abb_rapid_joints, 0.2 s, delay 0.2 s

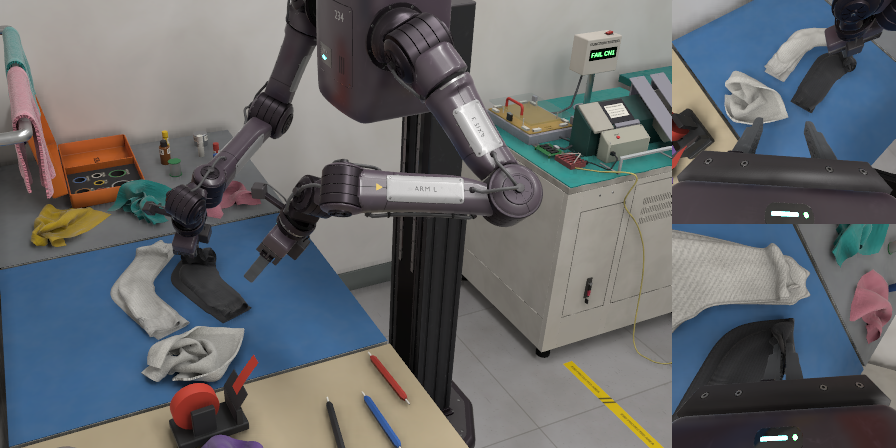R joints 21 7 -48 72 5 -108 68, 437 -129 833, -12 -52 -85, -52 -69 50, 4. L joints -23 44 4 128 -61 -30 50, 380 192 964, 41 -41 -81, -71 -71 0, 59. Torso joints 853. Base. Camera 734 1334 1744, -36 -79 -50, -91 41 -1
T_ROB_R: MoveAbsJ [20.6,7.5,-47.9,72.4,5.5,-108.2,68.3], vmax, fine, tool0;
T_ROB_R: g_MoveTo 4.3;
T_ROB_L: MoveAbsJ [-23.0,44.4,4.4,128.2,-60.7,-30.3,50.2], vmax, fine, tool0;
T_ROB_L: g_MoveTo 58.9;
Set_torso [852.9];
Set_base [0.0,0.0,0.0];

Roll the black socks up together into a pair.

T_ROB_R: MoveAbsJ [22.8,5.3,-49.1,67.7,5.0,-108.8,68.4], vmax, fine, tool0;
T_ROB_R: g_MoveTo 4.6;
T_ROB_L: MoveAbsJ [-22.9,44.4,4.4,128.0,-60.8,-30.2,50.2], vmax, fine, tool0;
